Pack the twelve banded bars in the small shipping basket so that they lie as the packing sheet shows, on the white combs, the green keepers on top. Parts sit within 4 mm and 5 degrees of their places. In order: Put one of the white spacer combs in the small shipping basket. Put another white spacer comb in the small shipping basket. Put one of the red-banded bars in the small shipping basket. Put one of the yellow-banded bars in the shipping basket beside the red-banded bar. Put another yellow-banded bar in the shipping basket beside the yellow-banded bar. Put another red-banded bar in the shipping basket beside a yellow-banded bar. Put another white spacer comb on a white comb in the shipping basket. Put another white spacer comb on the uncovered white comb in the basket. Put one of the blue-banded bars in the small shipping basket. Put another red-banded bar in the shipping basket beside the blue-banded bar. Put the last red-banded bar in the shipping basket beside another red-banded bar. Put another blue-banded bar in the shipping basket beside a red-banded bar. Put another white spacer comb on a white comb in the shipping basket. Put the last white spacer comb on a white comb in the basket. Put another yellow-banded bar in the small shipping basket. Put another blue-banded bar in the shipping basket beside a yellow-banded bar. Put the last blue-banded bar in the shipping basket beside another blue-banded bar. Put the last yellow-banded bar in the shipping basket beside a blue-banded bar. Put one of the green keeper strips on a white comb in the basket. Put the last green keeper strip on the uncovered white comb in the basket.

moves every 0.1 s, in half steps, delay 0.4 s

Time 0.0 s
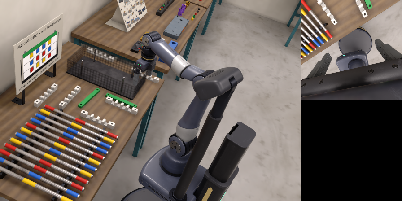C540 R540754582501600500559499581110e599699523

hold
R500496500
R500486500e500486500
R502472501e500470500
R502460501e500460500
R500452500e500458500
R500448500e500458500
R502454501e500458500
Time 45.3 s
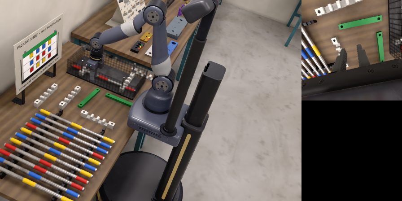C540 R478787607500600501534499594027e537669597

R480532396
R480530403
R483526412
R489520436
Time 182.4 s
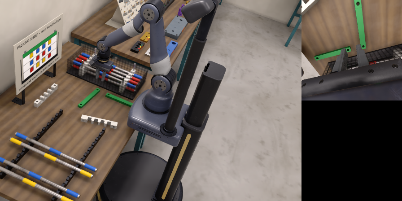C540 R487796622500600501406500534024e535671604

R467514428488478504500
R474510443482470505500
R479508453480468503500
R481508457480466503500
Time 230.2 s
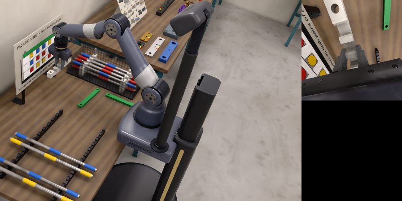C540 R431787624500600500594500466023e498691591

R568496584
R568498584
R568498584
R566498583
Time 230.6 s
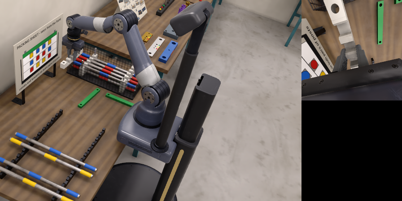C540 R445783642500600500594500466023e506687598

R566498580
R562498575
R554500565
R540498548
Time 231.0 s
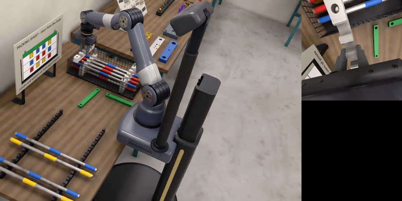C540 R459782660500600499594500466023e513688606

R524498529
R511498512
hold
hold
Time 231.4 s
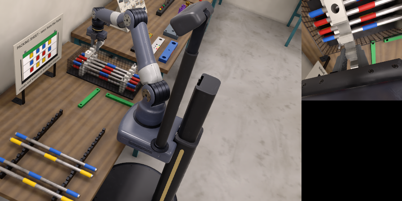C540 R471783676500600499594500466023e518690614

hold
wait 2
R501498496
hold
hold
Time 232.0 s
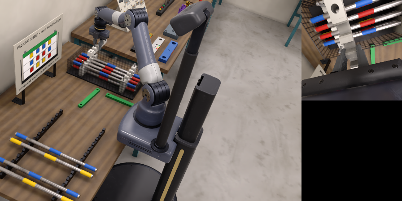C540 R473783678500600500594500466023e519691616

hold
R492502511
R482506526
R465520546
R456534559
R458552556
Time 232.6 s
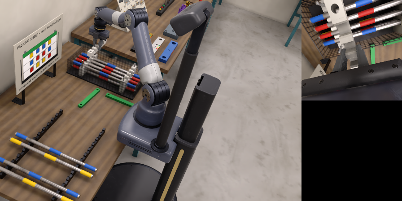C540 R473783678500600500594500466023e519691616

R467562543
R481560523
R495552507
R501540498
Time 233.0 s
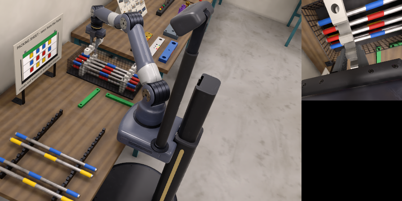C540 R466787687501600499594499466024e514702623

R501530498
R501532498
R501538498
R504544498
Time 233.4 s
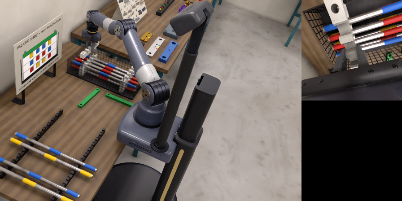C540 R461800693500600499594499466023e509715629

R503546500
R503540500
R501526498
R502510497
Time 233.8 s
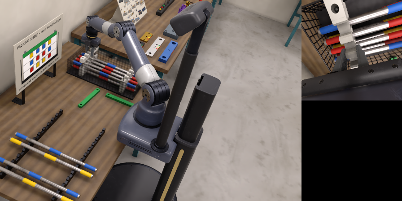C540 R461808693500600500594500466023e508718631

hold
hold
R501498498500502500515
R501498498500502500507
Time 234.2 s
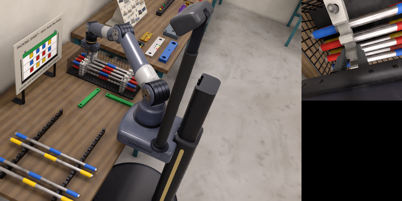C540 R461817694500600500594500466023e507723632

hold
hold
hold
hold
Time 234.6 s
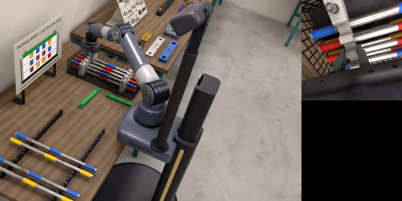C540 R461817693500600500594500466031e507723632

R503480500
R502458497
R501430491502498501500
R500410483
R498404464500494500500
R496410443500488500500
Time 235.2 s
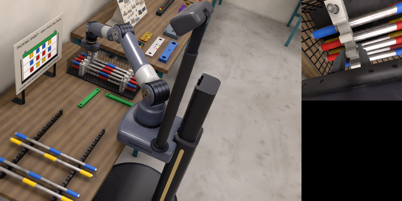C540 R462815694500600500594500465030e507722632

R495426423500484500500
R494440411498480499500
R495456403498476499500
R494468398500472500500
